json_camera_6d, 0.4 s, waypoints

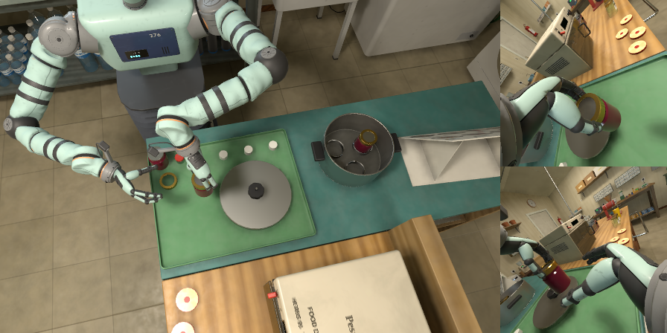R -268 44 956, 94 -12 32, 24 90 -37, 78, tips 13 -6 105, 18 84 105, 3 84 105. L -136 37 944, -4 40 92, -69 -67 26, 51, tips 13 -5 105, 18 -69 106, 3 -69 105. Base. Camera 1085, 3 -39 -92
{"right": {"position": [-0.268, 0.044, 0.956], "rotation": [0.238, -0.427, -0.872, 0.239, 0.896, -0.374], "gripper": 0.078, "thumb": [0.013, -0.006, 0.105], "index": [0.018, 0.084, 0.105], "middle": [0.003, 0.084, 0.105]}, "left": {"position": [-0.136, 0.037, 0.944], "rotation": [-0.722, 0.624, -0.298, -0.691, -0.673, 0.264], "gripper": 0.051, "thumb": [0.013, -0.005, 0.105], "index": [0.018, -0.069, 0.106], "middle": [0.003, -0.069, 0.105]}, "base": [0.000, 0.000, 0.000]}

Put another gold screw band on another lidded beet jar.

{"right": {"position": [-0.179, 0.037, 0.974], "rotation": [0.223, -0.432, -0.874, 0.282, 0.887, -0.366], "gripper": 0.078, "thumb": [0.013, -0.006, 0.105], "index": [0.018, 0.084, 0.105], "middle": [0.003, 0.084, 0.105]}, "left": {"position": [-0.136, 0.014, 0.943], "rotation": [-0.253, 0.888, -0.384, -0.967, -0.244, 0.073], "gripper": 0.037, "thumb": [0.014, -0.026, 0.102], "index": [0.017, -0.057, 0.104], "middle": [0.004, -0.061, 0.104]}, "base": [0.000, 0.000, 0.000]}
